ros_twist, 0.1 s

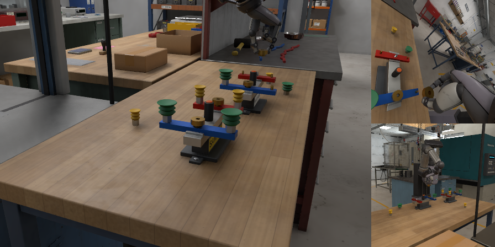R 355 -377 1065, 0 0 -100, -84 -54 0, 11, tips 12 23 104, 12 56 105, 5 38 53, -8 36 47. Base. Camera 304 523 1204, 25 -90 -37, -96 -28 2

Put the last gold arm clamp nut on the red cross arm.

twist: {linear: {x: -0.005, y: -0.010, z: -0.002}, angular: {x: 0.00, y: 0.00, z: 0.00}}
gripper: {position: 0.000}
thumb: {thumb_x: 0.000, thumb_y: 0.000, thumb_z: 0.000}
index: {index_x: 0.000, index_y: 0.000, index_z: 0.000}
middle: {middle_x: 0.000, middle_y: 0.000, middle_z: 0.000}
ring: {ring_x: 0.000, ring_y: 0.000, ring_z: 0.000}
cmd_vel: {linear: {x: -0.062, y: -0.243}, angular: {z: -0.01}}
